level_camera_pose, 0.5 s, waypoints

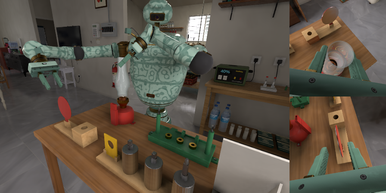R -408 190 636, 58 70 -42, -59 0 -81, 42. L -115 100 721, -69 69 -21, -17 13 98, 43. Base. Camera 1196, 1 35 94, 100 -2 0
R398548409558570458441500419042 L471525430431569479483513598043 B500500500

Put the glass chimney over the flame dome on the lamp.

L471528430432570479483513598036
